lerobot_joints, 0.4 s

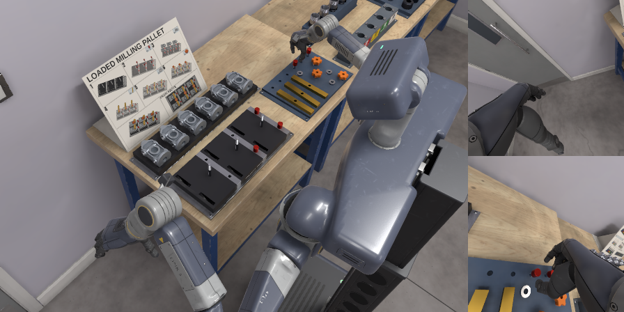R joints 79 67 -73 65 54 -59 13, 507 -604 73, -1 1 -100, 86 -50 -1, 24, tips 15 20 124, 15 75 125, 6 44 74, -10 40 66, -22 39 59. L joints 87 87 -60 107 72 -97 31, 403 437 272, -13 7 -99, -93 -35 10, 96, tips 15 12 123, 21 -106 124, 4 -106 125, -13 -107 122, -28 -104 102. Torso joints 616. Base. Camera -4 662 1215, 31 -50 -81, -83 -56 3
{"right_j1.pos": 79.3, "right_j2.pos": 66.7, "right_j3.pos": -72.7, "right_j4.pos": 65.2, "right_j5.pos": 54.1, "right_j6.pos": -58.9, "right_j7.pos": 13.4, "right_grip.pos": 25, "right_thumb_x.pos": 14.9, "right_thumb_y.pos": 19.7, "right_thumb_z.pos": 124.2, "right_index_x.pos": 15.4, "right_index_y.pos": 74.7, "right_index_z.pos": 125.2, "right_middle_x.pos": 6.2, "right_middle_y.pos": 43.5, "right_middle_z.pos": 74.1, "right_ring_x.pos": -10.2, "right_ring_y.pos": 40.3, "right_ring_z.pos": 66.2, "right_little_x.pos": -21.6, "right_little_y.pos": 38.7, "right_little_z.pos": 59.5, "left_j1.pos": 86.9, "left_j2.pos": 86.6, "left_j3.pos": -60.2, "left_j4.pos": 106.8, "left_j5.pos": 71.6, "left_j6.pos": -97.3, "left_j7.pos": 30.7, "left_grip.pos": 100, "left_thumb_x.pos": 15.1, "left_thumb_y.pos": 12.0, "left_thumb_z.pos": 123.1, "left_index_x.pos": 21.1, "left_index_y.pos": -105.7, "left_index_z.pos": 124.2, "left_middle_x.pos": 4.0, "left_middle_y.pos": -106.2, "left_middle_z.pos": 125.3, "left_ring_x.pos": -12.5, "left_ring_y.pos": -106.9, "left_ring_z.pos": 121.5, "left_little_x.pos": -28.1, "left_little_y.pos": -104.4, "left_little_z.pos": 102.2, "t1.pos": 615.6, "forward.pos": 0.0, "left.pos": 0.0, "turn_left.pos": 0.0}

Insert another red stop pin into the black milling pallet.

{"right_j1.pos": 78.9, "right_j2.pos": 66.2, "right_j3.pos": -72.7, "right_j4.pos": 64.2, "right_j5.pos": 53.6, "right_j6.pos": -57.8, "right_j7.pos": 13.1, "right_grip.pos": 25, "right_thumb_x.pos": 14.9, "right_thumb_y.pos": 19.8, "right_thumb_z.pos": 124.3, "right_index_x.pos": 15.4, "right_index_y.pos": 73.7, "right_index_z.pos": 125.2, "right_middle_x.pos": 6.1, "right_middle_y.pos": 43.4, "right_middle_z.pos": 74.2, "right_ring_x.pos": -10.2, "right_ring_y.pos": 40.4, "right_ring_z.pos": 66.3, "right_little_x.pos": -21.3, "right_little_y.pos": 38.6, "right_little_z.pos": 59.4, "left_j1.pos": 86.9, "left_j2.pos": 86.6, "left_j3.pos": -60.2, "left_j4.pos": 106.8, "left_j5.pos": 71.6, "left_j6.pos": -97.4, "left_j7.pos": 30.7, "left_grip.pos": 100, "left_thumb_x.pos": 15.1, "left_thumb_y.pos": 12.0, "left_thumb_z.pos": 123.1, "left_index_x.pos": 21.1, "left_index_y.pos": -105.7, "left_index_z.pos": 124.2, "left_middle_x.pos": 4.0, "left_middle_y.pos": -106.2, "left_middle_z.pos": 125.3, "left_ring_x.pos": -12.5, "left_ring_y.pos": -106.9, "left_ring_z.pos": 121.5, "left_little_x.pos": -28.1, "left_little_y.pos": -104.4, "left_little_z.pos": 102.2, "t1.pos": 615.6, "forward.pos": 0.1, "left.pos": 0.1, "turn_left.pos": 0.0}
